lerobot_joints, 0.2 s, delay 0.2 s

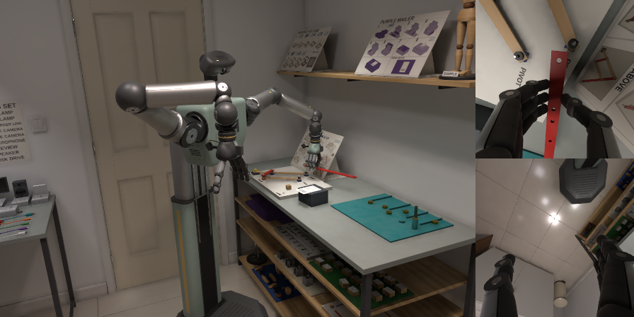R joints 163 60 -142 129 -85 33 55, 375 -345 375, 0 -1 -100, 0 100 -1, 126, tips 0 -75 145, 23 74 147, 0 74 147, -23 74 147. L joints 51 105 -85 80 -60 17 -35, 212 739 106, 0 -4 -100, 24 97 -4, 16, tips 0 18 144, 23 -16 146, 0 -16 146, -23 -17 146. Torso joints 791. Base. Camera 1109 -1329 800, -56 79 -27, 82 56 -5
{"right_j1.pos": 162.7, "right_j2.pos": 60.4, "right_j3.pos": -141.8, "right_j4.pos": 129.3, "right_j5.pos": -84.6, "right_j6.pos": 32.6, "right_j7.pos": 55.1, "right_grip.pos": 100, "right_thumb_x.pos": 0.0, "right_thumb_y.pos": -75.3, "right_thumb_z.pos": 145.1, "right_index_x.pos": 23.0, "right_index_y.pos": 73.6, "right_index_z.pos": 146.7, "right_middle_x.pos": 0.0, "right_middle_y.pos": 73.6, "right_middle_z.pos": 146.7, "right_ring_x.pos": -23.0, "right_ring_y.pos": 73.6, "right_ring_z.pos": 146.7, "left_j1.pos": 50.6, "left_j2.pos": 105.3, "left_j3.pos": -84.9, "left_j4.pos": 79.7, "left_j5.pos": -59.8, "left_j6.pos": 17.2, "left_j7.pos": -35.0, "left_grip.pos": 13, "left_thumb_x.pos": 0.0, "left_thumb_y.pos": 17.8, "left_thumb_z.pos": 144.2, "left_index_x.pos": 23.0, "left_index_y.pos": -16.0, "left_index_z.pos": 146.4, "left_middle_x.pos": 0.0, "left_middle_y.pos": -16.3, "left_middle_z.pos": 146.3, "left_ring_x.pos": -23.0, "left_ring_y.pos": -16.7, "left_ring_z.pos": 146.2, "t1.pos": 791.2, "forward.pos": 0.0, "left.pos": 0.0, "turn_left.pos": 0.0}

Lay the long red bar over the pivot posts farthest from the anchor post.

{"right_j1.pos": 162.3, "right_j2.pos": 60.2, "right_j3.pos": -142.0, "right_j4.pos": 128.8, "right_j5.pos": -84.4, "right_j6.pos": 32.5, "right_j7.pos": 54.8, "right_grip.pos": 100, "right_thumb_x.pos": 0.0, "right_thumb_y.pos": -75.3, "right_thumb_z.pos": 145.1, "right_index_x.pos": 23.0, "right_index_y.pos": 73.6, "right_index_z.pos": 146.8, "right_middle_x.pos": 0.0, "right_middle_y.pos": 73.6, "right_middle_z.pos": 146.8, "right_ring_x.pos": -23.0, "right_ring_y.pos": 73.6, "right_ring_z.pos": 146.8, "left_j1.pos": 50.6, "left_j2.pos": 105.1, "left_j3.pos": -84.6, "left_j4.pos": 79.6, "left_j5.pos": -60.1, "left_j6.pos": 17.0, "left_j7.pos": -34.9, "left_grip.pos": 1, "left_thumb_x.pos": 0.0, "left_thumb_y.pos": -0.9, "left_thumb_z.pos": 135.9, "left_index_x.pos": 23.0, "left_index_y.pos": -4.5, "left_index_z.pos": 142.6, "left_middle_x.pos": 0.0, "left_middle_y.pos": -6.0, "left_middle_z.pos": 143.0, "left_ring_x.pos": -23.0, "left_ring_y.pos": -5.9, "left_ring_z.pos": 142.3, "t1.pos": 791.2, "forward.pos": -52.2, "left.pos": 12.0, "turn_left.pos": 2.8}
